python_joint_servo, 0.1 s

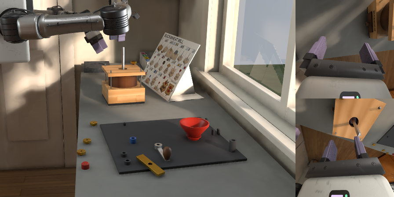R joints 95 26 -81 104 97 -99 57, 485 -64 288, 1 0 -100, 36 -93 0, 50. L joints 81 53 -83 131 62 -75 53, 467 165 199, 45 -23 -87, -45 -89 0, 94. Torso joints 349. Base. Camera -18 -1810 563, 34 89 -30, 94 -35 2
right.servo_j([1.663, 0.458, -1.421, 1.807, 1.691, -1.732, 0.999])
right.gripper.move(0.050)
left.servo_j([1.413, 0.924, -1.446, 2.283, 1.085, -1.302, 0.931])
left.gripper.move(0.094)
torso.move(0.349)
base.move(0.000, 0.000, 0.000)

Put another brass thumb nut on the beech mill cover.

right.servo_j([1.630, 0.591, -1.419, 1.954, 1.692, -1.721, 1.081])
left.servo_j([1.415, 0.924, -1.446, 2.283, 1.086, -1.304, 0.931])
